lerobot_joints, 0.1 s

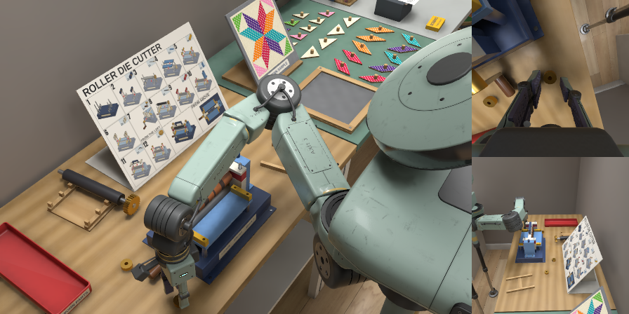R joints 39 107 -84 135 -74 83 31, 512 171 45, 0 -1 -100, -91 42 0, 36. Torso joints 603. Base. Camera 59 607 1022, 42 -60 -68, -81 -58 1
{"j1.pos": 38.7, "j2.pos": 106.7, "j3.pos": -83.8, "j4.pos": 135.0, "j5.pos": -73.9, "j6.pos": 82.9, "j7.pos": 31.1, "grip.pos": 30, "t1.pos": 602.7, "forward.pos": 0.0, "left.pos": 0.0, "turn_left.pos": 0.0}

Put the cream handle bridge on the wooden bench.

{"j1.pos": 40.3, "j2.pos": 108.9, "j3.pos": -76.7, "j4.pos": 132.8, "j5.pos": -67.4, "j6.pos": 86.8, "j7.pos": 27.2, "grip.pos": 30, "t1.pos": 602.7, "forward.pos": -0.1, "left.pos": -0.1, "turn_left.pos": 0.0}
